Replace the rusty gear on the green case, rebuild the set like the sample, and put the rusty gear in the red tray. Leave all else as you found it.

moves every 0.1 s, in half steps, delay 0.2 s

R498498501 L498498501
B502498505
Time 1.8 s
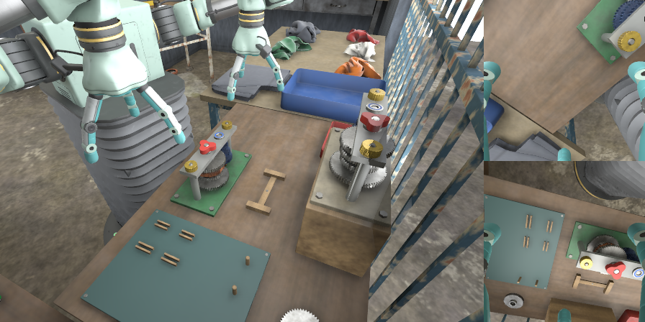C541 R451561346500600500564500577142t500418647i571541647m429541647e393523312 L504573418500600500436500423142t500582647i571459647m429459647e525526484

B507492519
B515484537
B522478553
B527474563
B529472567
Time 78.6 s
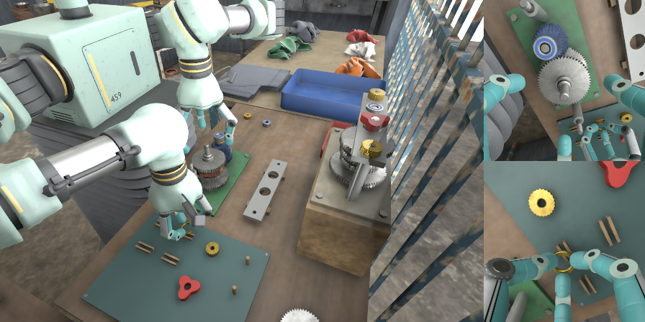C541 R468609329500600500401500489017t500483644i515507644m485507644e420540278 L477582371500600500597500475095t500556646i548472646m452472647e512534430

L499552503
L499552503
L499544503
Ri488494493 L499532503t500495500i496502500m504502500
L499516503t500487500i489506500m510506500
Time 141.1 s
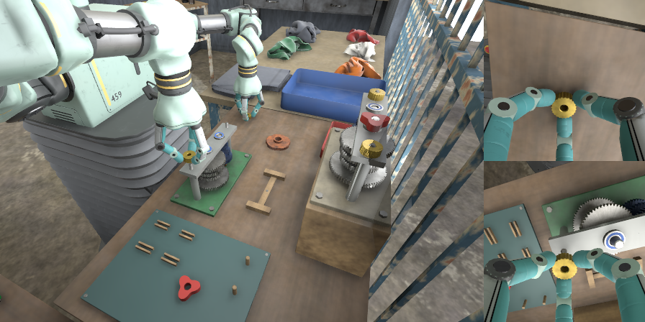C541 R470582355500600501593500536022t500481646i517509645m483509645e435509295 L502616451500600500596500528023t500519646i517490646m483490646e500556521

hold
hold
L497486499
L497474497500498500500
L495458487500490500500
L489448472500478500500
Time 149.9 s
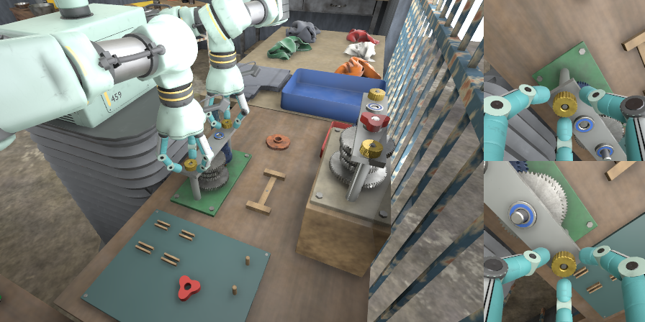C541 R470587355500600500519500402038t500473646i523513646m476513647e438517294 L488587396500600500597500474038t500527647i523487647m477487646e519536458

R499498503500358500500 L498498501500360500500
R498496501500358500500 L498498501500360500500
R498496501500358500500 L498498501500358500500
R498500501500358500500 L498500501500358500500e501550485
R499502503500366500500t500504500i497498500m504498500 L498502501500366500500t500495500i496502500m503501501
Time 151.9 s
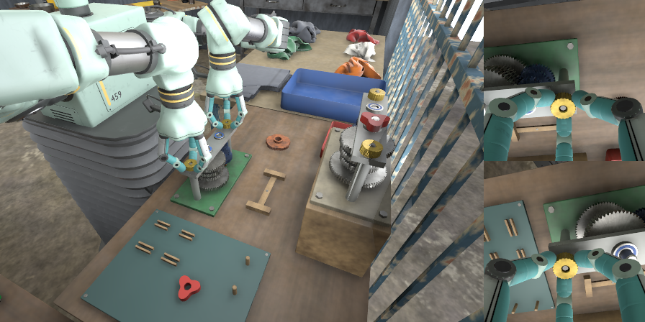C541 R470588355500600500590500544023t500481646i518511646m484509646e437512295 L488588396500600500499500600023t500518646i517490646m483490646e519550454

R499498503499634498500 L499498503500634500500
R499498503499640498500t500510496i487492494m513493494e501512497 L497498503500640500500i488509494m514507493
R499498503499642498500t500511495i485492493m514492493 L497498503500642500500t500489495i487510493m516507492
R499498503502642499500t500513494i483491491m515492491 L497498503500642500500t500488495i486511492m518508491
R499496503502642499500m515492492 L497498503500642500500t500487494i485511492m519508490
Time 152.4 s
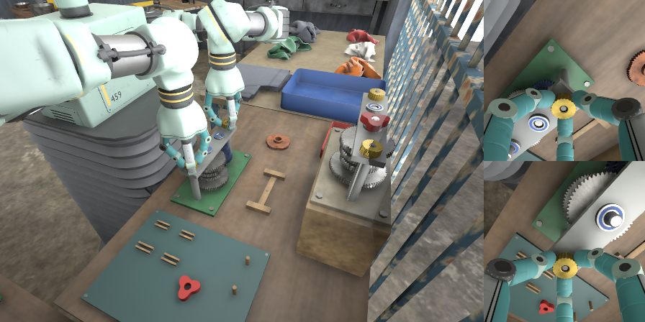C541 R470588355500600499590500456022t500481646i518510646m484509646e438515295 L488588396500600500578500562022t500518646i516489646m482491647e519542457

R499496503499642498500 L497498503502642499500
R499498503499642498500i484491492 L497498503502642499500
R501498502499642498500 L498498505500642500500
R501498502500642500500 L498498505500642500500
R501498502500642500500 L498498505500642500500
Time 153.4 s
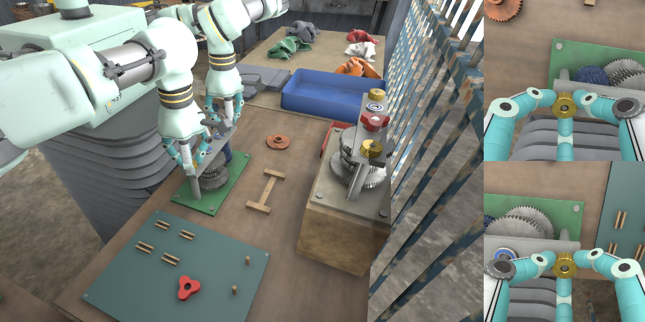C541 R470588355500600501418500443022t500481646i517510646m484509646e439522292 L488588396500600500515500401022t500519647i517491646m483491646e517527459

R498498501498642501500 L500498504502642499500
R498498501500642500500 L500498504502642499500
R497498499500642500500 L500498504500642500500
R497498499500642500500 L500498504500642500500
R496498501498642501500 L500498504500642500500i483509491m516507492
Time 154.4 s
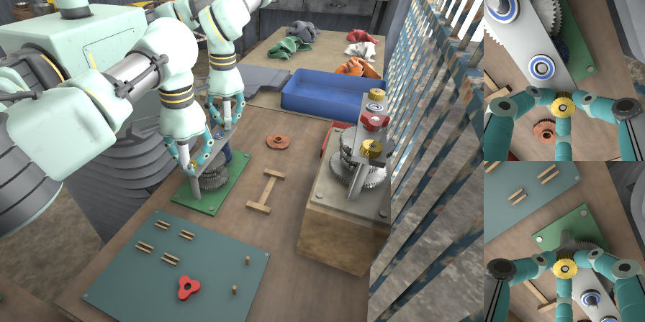C541 R470588355500600500514500599023t500481646i518511646m483509646e442535291 L488588396500600500417500556023t500519646i519490647m484490646e514516460

R497490503500450500500t500497500i503502500m498501500 L499492503500452500500t500504500i503500500m498499500
R499490503500382500500t500496500i503502500m497501500 L499492503500384500500t500505500i503499499m497498499
R498494501500362500500t500495500i503502500m495503500 L498494501500362500500t500505501i504497500m495498500
R498498501500360500500i503501500 L498496501500358500500t500504500i502497500m495498500
R498498501500360500500 L498498501500358500500
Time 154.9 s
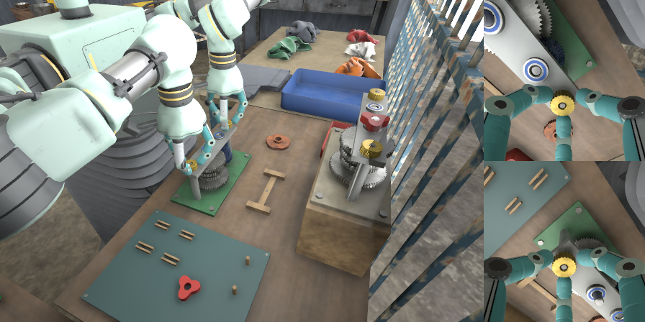C541 R470587355500600500497500600031t500477646i521512647m480511647e442534291 L488588396500600500409500542031t500524646i522490646m481488646e514516460

R499496503500358500500t500499500m499501500 L498498501500358500500
R499496503500358500500 L499498503500358500500e511532500
R499498503500358500500 L499498503500358500500
R498498501500358500500 L499498503500358500500
R499498503500358500500 L498498501500360500500
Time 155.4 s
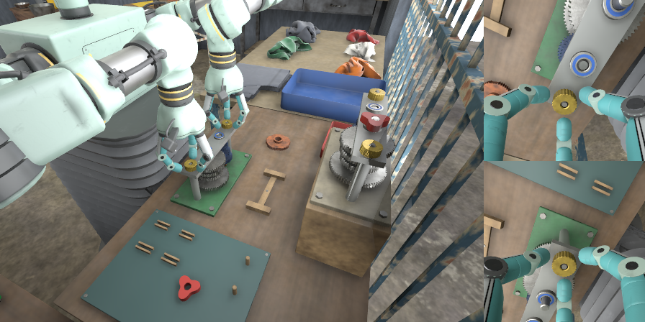C541 R470587355500600500406500533038t500473646i523513647m477514647e440527292 L488587396500600500429500430038t500527646i524487647m477486646e516522460

R498498501500358500500e494472507 L496498501500360500500
R498498501499358498500 L496498501500358500500
R498496501500358500500 L496498501500358500500
R499496503500358500500 L498498501499358498500
R499498503500360500500 L498498501500358500500
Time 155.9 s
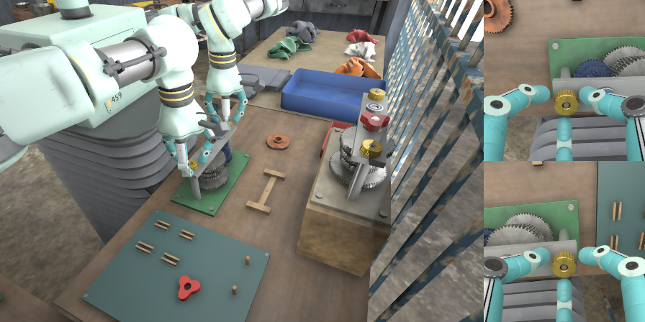C541 R470587355500600500428500431038t500473646i523513647m477514647e439521293 L488587396500600500530500405038t500527646i524487647m477486646e517528460

R498498501500360500500 L498498501500358500500
R498498501500358500500 L498498501500358500500
R498496501500358500500 L498498501500360500500
R499498503500358500500 L499498503500360500500
R498498501500358500500 L499498503500358500500
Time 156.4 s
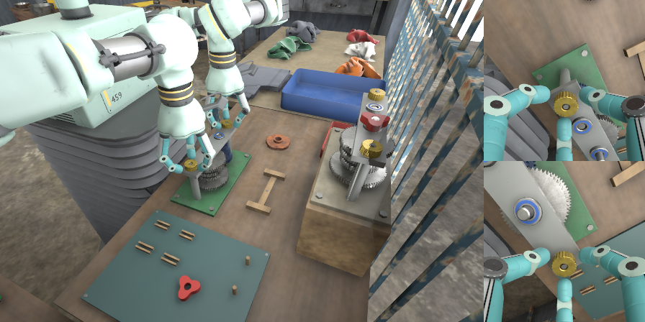C541 R470587355500600500529500404038t500473646i523513647m477514647e438517294 L488587396500600500599500483038t500527646i524487647m477486646e519534459

R498498501500358500500 L498498501500358500500
R498498501500358500500 L498498501500358500500
R498498501500360500500 L498498501500360500500
R499500503500360500500e500486506 L498500501500358500500
R499502503498366501500t500504500i496498500m504498500 L498504501500366500500t500496500i496502500m503502500
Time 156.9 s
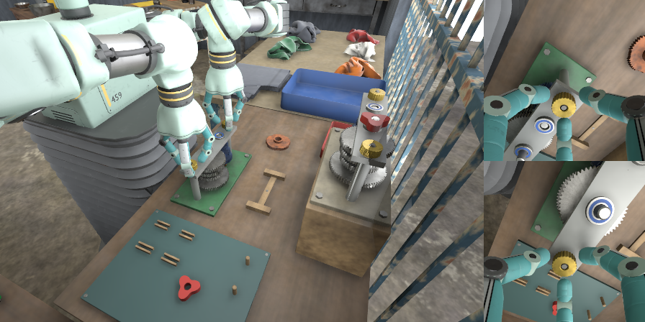C541 R470587355500600500598500483038t500473646i523513647m477514647e437515294 L488587396500600500560500580038t500527646i524487647m477486646e519542457

R499502503498406501500t500511500i490495500m510494500 L498504501500408500500t500489500i490505500m509506500e501538491
R496502501t500503499i495498498m505497498 L499502503500454500500t500497499i495502498m504503499
R496500501500488500500t500501500i498499500m502498500 L499500503t500498500i498501500m501501500
Rt500502499i497498499m503498499 Lt500499500i497501499m502501499
R499498503t500508498i491494496m510494496 Lt500493498i490505497m509505497
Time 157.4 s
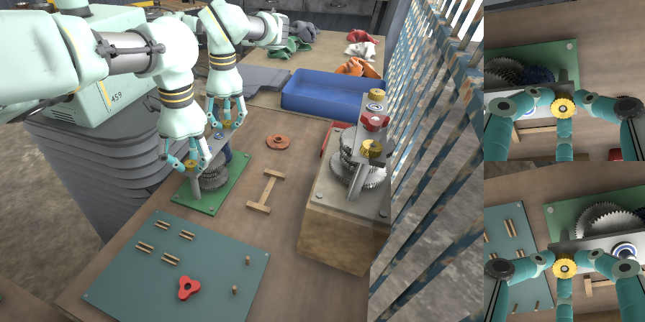C541 R470588355500600499590500544026t500479646i518511646m482510646e437513295 L488588396500600500500500600027t500521646i519490646m481489646e519548455

Rt500512495i485490492m516491492 Lt500488495i484508492m515508493
Rt500513495i483490491m517490491 Lt500488495i482510491m517510492
R499498503500508500500t500509496i488493494m512493494 L497498503500510500500
R499498503500550500500t500508497i489493495 L497498503500550500500t500491496i485508493m514507493
R498498501500596500500 L499498503500596500500t500493497i488506494m512505494
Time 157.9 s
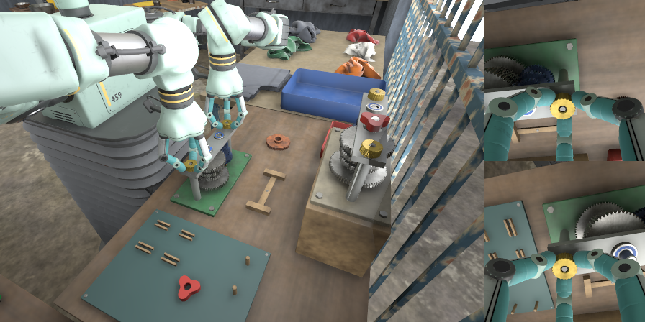C541 R470588355500600500590500544022t500481646i517510646m484509646e437513295 L488589396500600500500500600022t500518646i518490646m483491646e519549455

R498498501500630500500 L499498503500630500500i488507494m513506494
R499498503500640500500t500510496i487494494 L499498503500640500500t500491496i486509493m515507493
R499498503499642498500t500511495i485493493m513492493 L496498501500642500500t500490496i485510492m517507492
R499498503499642498500t500512495i484492492m515491492e503512497 L496498501500642500500t500490495i484511491m518507491
R499498503499640498500t500513494i483491491 L497498503500642500500t500489495i485510492
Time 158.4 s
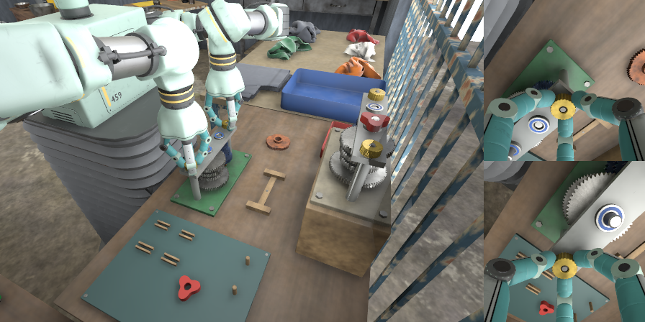C541 R470588355500600500590500456022t500481646i517510646m484509646e438516294 L488589396500600500579500561022t500518646i517490646m482491646e519541457

R499498503500642500500 L497498503500642500500
R498498501500642500500 L497498503500644500500
R498498501500642500500 L497498503500644500500
R498498501499642498500 L496498506500644500500
R498498501499642498500 L496498506500642500500
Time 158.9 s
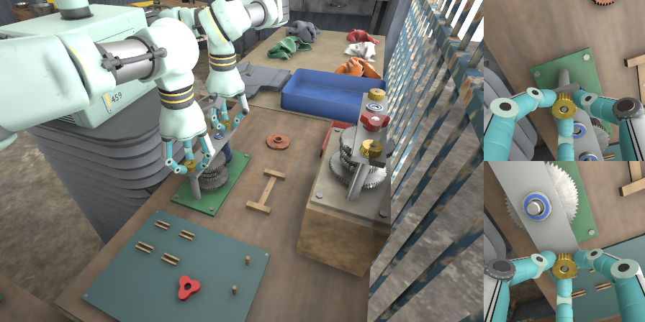C541 R470588355500600500502500400022t500481646i517510646m484509646e439519293 L488589396500600500590500456022t500518646i517491646m482491646e518532459

R498498501499642498500 L496498506502642499500
R499498503500642500500 L498498505502642499500
R499498503500642500500i484492492 L498498505502642499500i486508492m518505491
R498498501500642500500e506518498 L498498505500642500500
R498498501500642500500 L498498505500642500500
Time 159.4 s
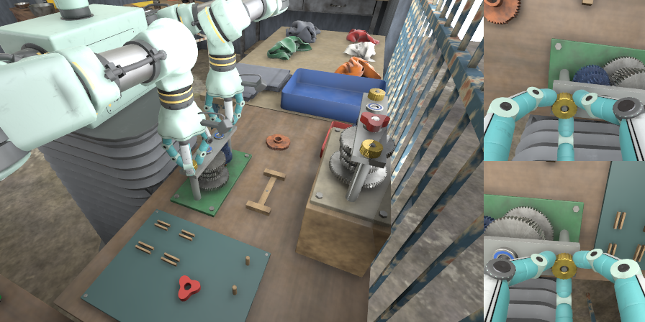C541 R470589355500600500412500453022t500481646i516510646m483509646e440524292 L488589396500600500501500400022t500519646i517492646m482492646e517525459

R498498501500642500500 L498498505500642500500
R498498501500642500500 L498498505500642500500
R498498501498642501500 L500498504500644500500i484507492m516505493
R499498503498642501500 L500498504500644500500
R499498503500640500500m517491491 L500498504499642498500
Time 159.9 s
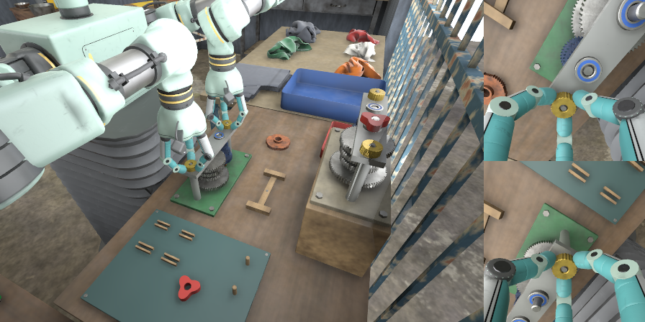C541 R470589355500600500418500557022t500481646i516510646m483509646e441529291 L487589396500600500411499454022t500519646i518492646m484491645e515520460

R499498503500640500500 L500498504501642497500
R498498501500642500500t500509496i488493494m513493494 L500498504501642497500t500491496i487506494m511505495
R499498503500642500500t500503499i496497498m504497498 L500498504502642499500t500497499i495502498m504502498
R499498503500626500500t500499500i501500500m499500500 L499498503500626500500t500501500i501500500m499500500
R497494503500544500500t500498500i501501500m498501500 L499494503500546500500t500503500i502500500m498499500
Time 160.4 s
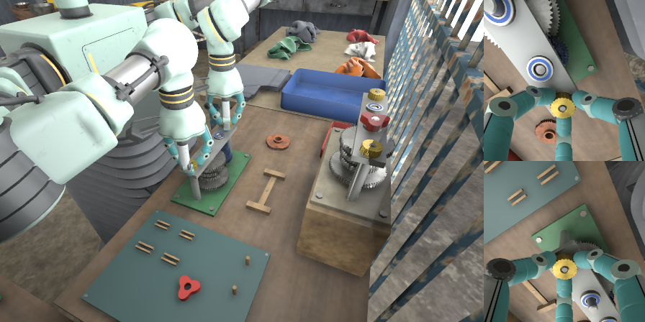C541 R470589355500600500503500600022t500481646i517511646m483510646e442534291 L488589396500600500413500550023t500518646i519491646m484490646e514516460

R497490503500450500500t500497500i502502500m497501500 L499490503500452500500t500504500i503500500m498499500
R498488501500382500500t500496500i503503500m496502500 L499490503500384500500t500505500i503500500m497498500
R498492501500362500500t500495500i504502500m495502500 L498492501500362500500t500505500i503497499m496497500
R498496501500360500500 L498496501500358500500
R499498503500358500500i502501500m498501500 L498498501500358500500t500502500i501498500
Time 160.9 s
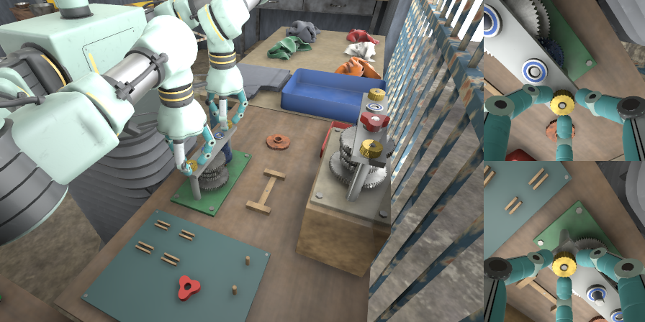C541 R470587355500600500486500599033t500475646i521513647m479512647e442533291 L488588396500600500406500535033t500524646i523489647m479488646e514516460

R499498503500358500500 L499498503500358500500m498499500
R499496503500358500500i501500500e493468505 L499498503500358500500
R498496501500358500500 L498498501500358500500i499499500
R498496501500358500500 L498498501500358500500
R498498501500358500500 L498498501499360498500e510530498
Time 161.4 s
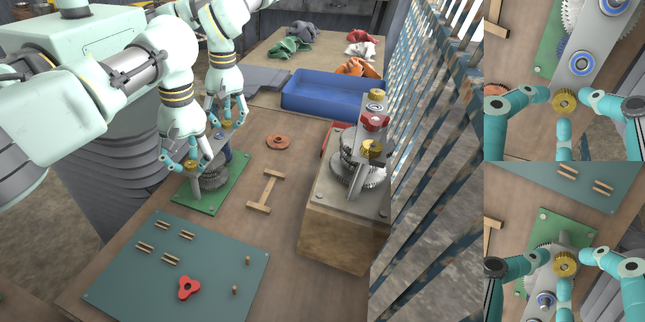C541 R470587355500600500405500533037t500474646i523514647m477513647e440527292 L488588396500600500426500432038t500526646i524487647m477486646e515520460

R499498503500360500500 L499498503500360500500
R499498503500360500500 L498498501500358500500
R499498503500358500500 L498498501500358500500
R496498501500358500500 L496498501500358500500
R496498501500358500500 L496498501499360498500
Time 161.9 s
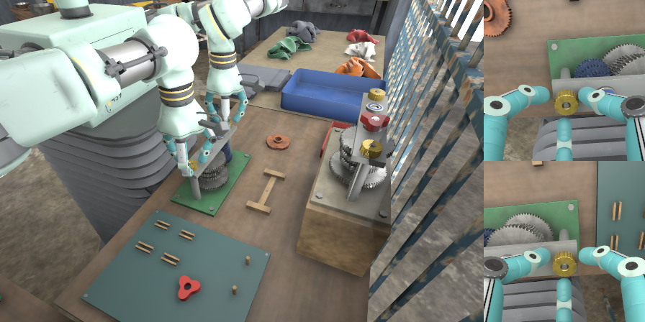C541 R470587355500600500428499431037t500474646i523514647m477513647e439522293 L488588396500600500527500404038t500526646i523486646m476486646e517526460

R498496501500358500500 L497498503500358500500
R498496501500358500500 L498498501500358500500
R498498501500358500500 L498498501500358500500
R498498501500360500500 L498498501500358500500
R499498503500360500500 L498498501500358500500
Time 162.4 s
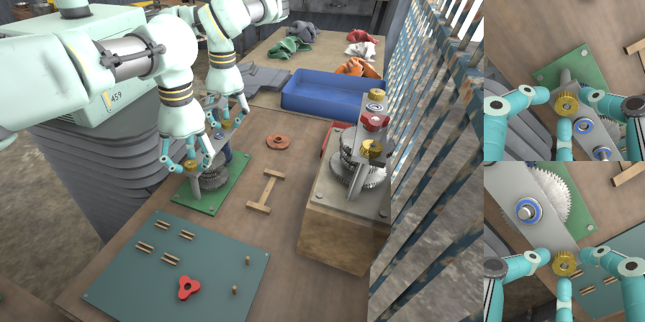C541 R470587355500600499529499404037t500474646i523514647m477513647e438518294 L488588396500600500598500480038t500526646i523486646m476486646e518532459

R499496503500358500500 L498498501500358500500
R499498503500358500500 L498498501500360500500
R498498501500358500500 L499498503500360500500
R498502501500358500500 L498502501500360500500
R498504501500366500500t500503500i496498500m504498500e498486507 L498504501500366500500t500497500i497502500m503502500
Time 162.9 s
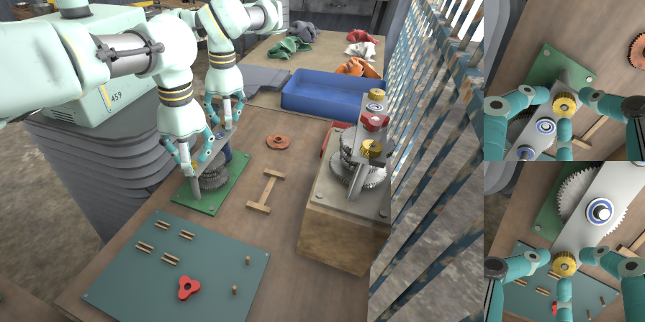C541 R470588355500600500598500483037t500474646i523514647m477513647e437515294 L488588396500600500562500578038t500526646i523486646m476486646e519540457

R498506501498408501500t500510500i491494500m509495500 L498506501500406500500t500490500i491506500m510506500
R499502503498454501500t500503499i495497498m505497498 Lt500498500i496503499m504502499
Rt500501500i498499500m502499500 L499500503t500499500i498501500m501501500
Rt500502500i497498499m503499499 Lt500499500i498501499m501501499
Rt500508498i491494496m510495496 L499500503500500500500t500493498i491505497m508505497
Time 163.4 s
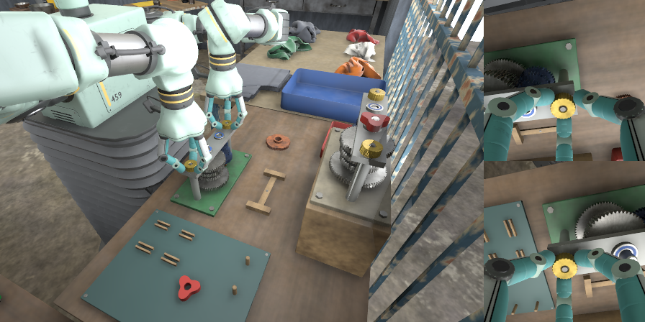C541 R470589355500600500590500545026t500478646i518511646m482510646e437513295 L488589396500600500504500600028t500522646i519489647m481489646e520546456

Rt500508497i489494495m511494495 Lt500489496i485508494m514508494
Rt500508497i488493495m512494495 Lt500488494i483510491m517510491
R498498501500508500500t500508496i488493494m512493494 L499498503500508500500t500489495m516509492
R498498501500548500500 L499498503500550500500
R498498501500596500500 L499498503500596500500m516509492e500482506
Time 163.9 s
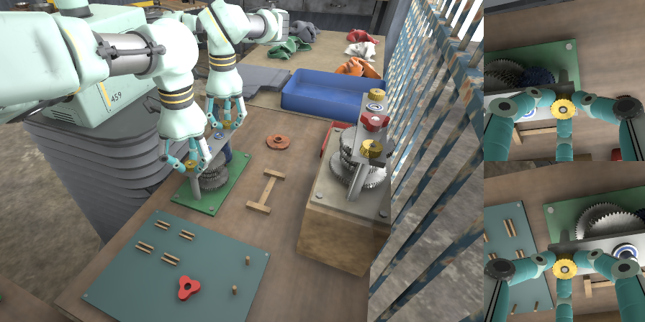C541 R470589355500600500590500544023t500481646i517510646m483509646e437513295 L488589396500600500504500600022t500518645i517491646m483490646e520546456

R499498503500630500500t500508497 L499498503500630500500
R499498503500640500500i487493494m512493494 L499498503500640500500
R499498503499642498500t500510496i485493493m513492493 L497498503499644498500
R498498501499642498500t500512495i484492492m515491492 L497498503499644498500
R498498501499642498500i483492491 L497498503500644500500i485509492m518507492
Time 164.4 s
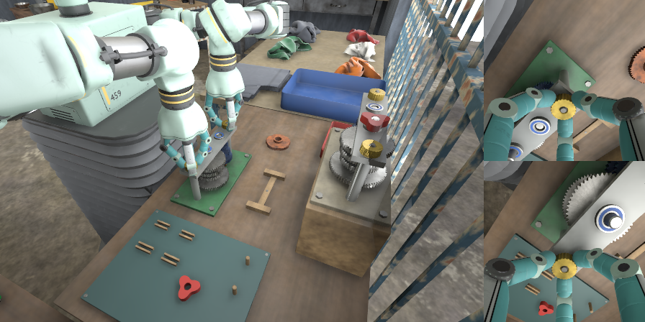C541 R470589355500600500590500457022t500480646i517509646m483509646e438515294 L488589396500600500582500558022t500518645i516490646m482491646e519539458

R499498503500642500500m516491492 L497498503500642500500
R499498503500642500500 L497498503500642500500
R499498503500642500500 L497498503500642500500
R498498501499642498500 L497498503502644499500
R498498501499642498500 L497498503502644499500
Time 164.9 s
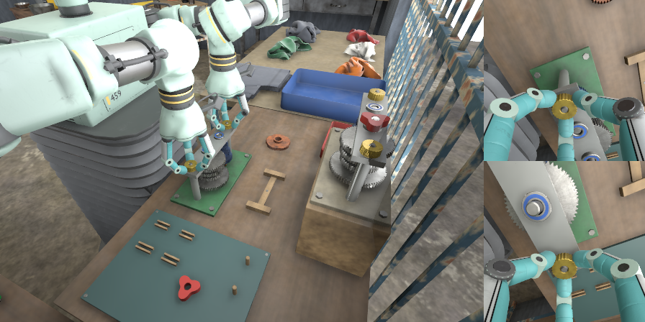C541 R470589355500600500513500401022t500481646i517509646m483509646e439519293 L488589396500600499593500463022t500519646i516491646m482492646e519532459

R498498501499642498500e501518497 L495498504502644499500
R499498503500642500500 L496498506500642500500i486508493m518505492
R499498503500642500500 L496498506500642500500
R499498503500642500500 L498498505500644500500
R498498501500642500500 L498500505500644500500
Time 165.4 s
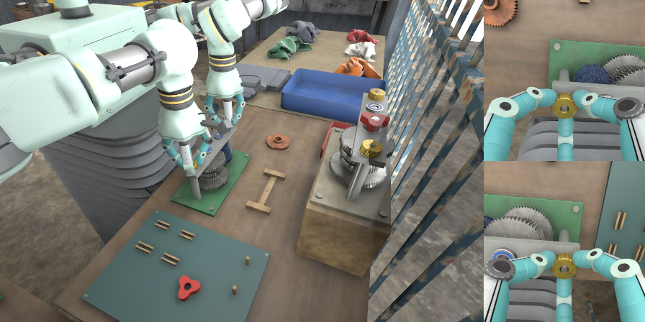C541 R470589355500600500412500453022t500481646i517509646m484509646e440524292 L488589396500600500497500400022t500519646i517492646m483492646e517524460

R498498501500642500500 L498500505500644500500
R498498501498642501500 L498500505500642500500
R498498501498642501500 L498500505502642499500
R498498501498642501500 L498500505502642499500
R498498501500642500500 L498500505502644499500
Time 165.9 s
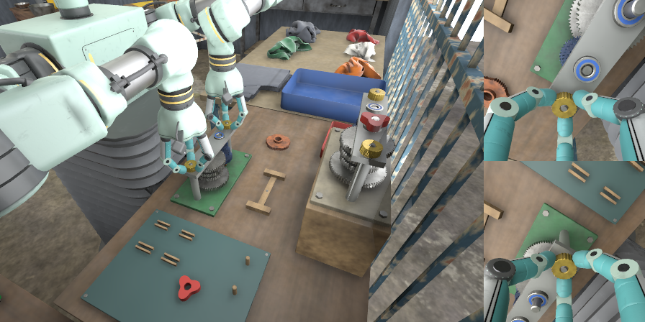C541 R470589355500600500418500557022t500481646i517510646m484510646e441530291 L488589396500600499409500458022t500519646i517491646m483491646e515519460

R498498501500642500500 L498500505500644500500
R498498501500642500500t500509496i487494494m512492494 L500500504500644500500t500491496i488507494m512504494
R499498503498642501500t500503499i495498498m504497498e509526501 L500500504500644500500t500497499i496503498m504502498
R497498503498626501500t500499500i500501500m499500500 L500500504502628499500t500501500i501500500m499500500
R497494503498544501500t500498500i501501500m498501500 L500494504502546499500t500503500i502500500m498499500
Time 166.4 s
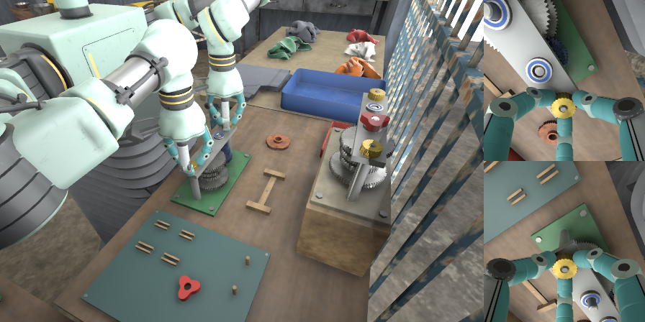C541 R470589355500600500514500599023t500481646i517510646m484510646e442537291 L488589396500600499422500563023t500519646i518490646m483491646e513515460

R498488501500450500500t500497500i502502500m497501500 L499490503500452500500t500504500i503500500m498498500
R498488501500382500500t500496500i503502500m496501500 L497490503500382500500t500505500i504500500m497497500
R498490501500362500500t500495500i504502500m495502500 L498492501500362500500t500504500i504498499m496497500
R497496503500358500500 L498496501500358500500t500503500i503498500
R499498503500358500500 L498498501500358500500i501498500
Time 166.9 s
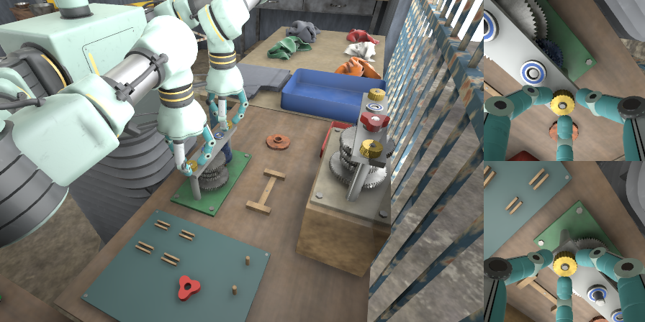C541 R470587355500600500497500600031t500476646i520512647m480512647e442535291 L488588396500600500413500550032t500524646i522489647m479489646e513514460

R499498503500358500500i501501500 L499498503500358500500t500502500
R498496501500358500500i501501500 L499498503500358500500
R498496501500358500500 L499496503500358500500
R498498501500358500500 L498496501500358500500
R499498503500360500500 L498498501500360500500m500499500
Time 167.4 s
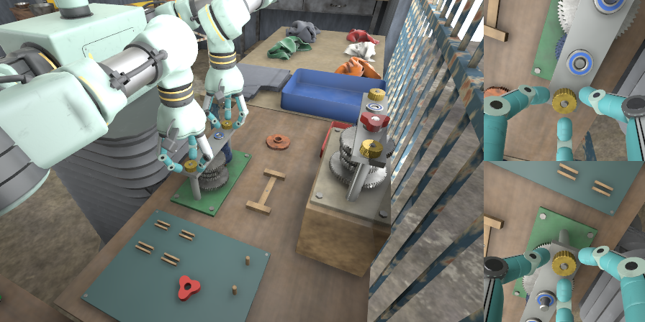C541 R470587355500600500409500542037t500474646i523513647m476513647e441529291 L488588396500600500416500445037t500527646i523486646m477487646e515518460

R499498503500360500500 L498498501500360500500
R499498503500358500500 L499498503500358500500
R498498501500358500500 L498498501499358498500
R498498501500358500500 L496498501500358500500
R498496501500358500500 L496498501500360500500
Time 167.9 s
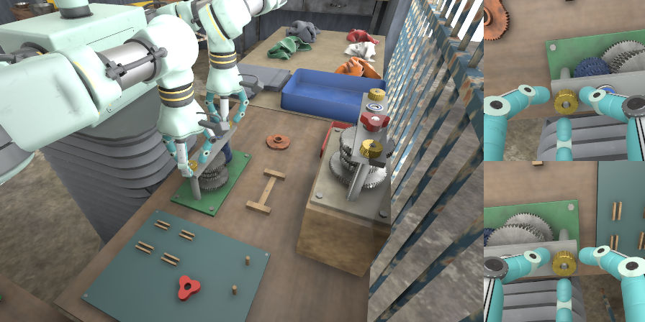C541 R470588355500600500421500439038t500473646i523514647m476513647e440524292 L488587396499600500511500401038t500527646i523486646m477486646e516523460

R498496501500358500500 L498498501500358500500
R499496503500358500500 L499498503500358500500
R497498503500360500500 L498498501500358500500
R499498503500358500500 L498498501500358500500
R498498501500358500500 L498498501500358500500
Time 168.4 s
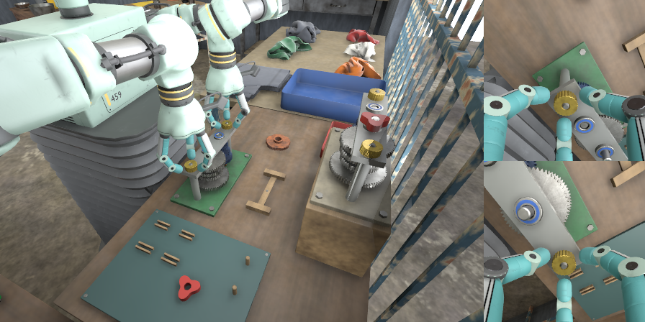C541 R470587355500600500530500404038t500473646i523514647m476513647e439519293 L488588396500600500597500475038t500527646i523486646m477486646e518530460

R498498501500358500500 L498498501500358500500e506542493
R498498501500360500500e497484508 L498498501500360500500
R498498501500360500500 L498500501500360500500
R498500501500358500500 L499502503500360500500
R499504503500366500500t500504500i496498500m504498500 L499506503500366500500t500497500i497502500m503502500
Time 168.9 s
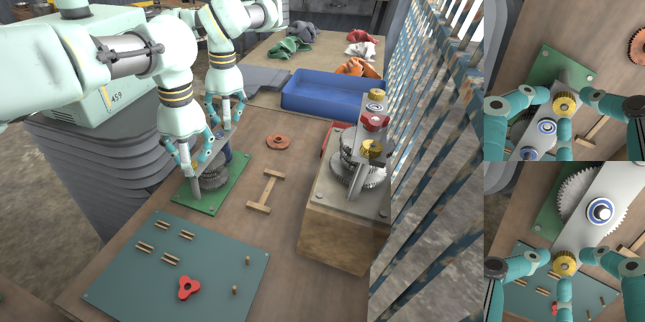C541 R470588355500600500596500472038t500473646i523514647m476513647e438516294 L488588396500600500574500567038t500527646i523486646m477486646e519537458

R499506503498406501500t500508500i493496500m508496500 L498506501500406500500t500489500i491506500m509506500
R499504503t500504499i495497498m505497498 L498504501i491505500
R498502501500488500500t500502500i498498500m502499500 Lt500497499i495503498m504503498
Ri499499500m502499500 Lt500497497i491504495m509505495
R498498501t500505499i494497498m506496498 Lt500492495i485508491m515508491
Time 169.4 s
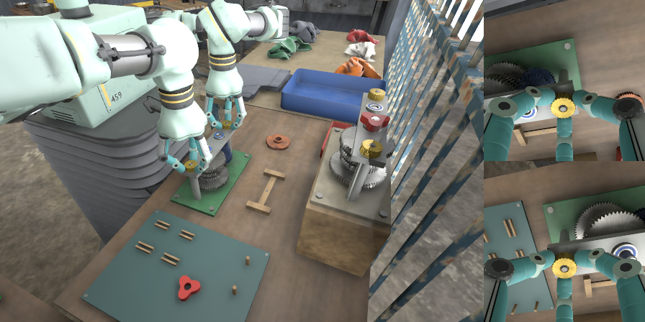C541 R470589355500600500590500545026t500479646i518511646m482511646e438514295 L488589396500600500509500600025t500519646i518490647m482490647e519544457

Rt500509496i488493494m512493494 L499500503500500500500t500491496
Rt500512494i484490491m516491491
R499498503500508500500 L497498503500508500500
R499498503500548500500i485491492 L497498503500546500500
R499496503500594500500 L499498503500592500500
R499496503500628500500m514491493 L499498503500624500500
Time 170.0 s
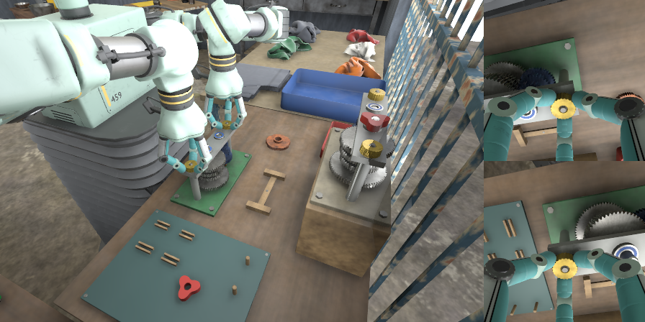C541 R470589355500600500591500542022t500481645i517510646m484510645e437514295 L488589396500600500512500599022t500518645i517491645m482491645e519543457

R499496503500638500500 L499498503500634500500
R499496503500640500500e504510499 L497498503500634500500
R499498503500640500500 L497498503500634500500
R499498503499640498500 L497498503500636500500
R499498503499638498500 L497498503500636500500m516504493
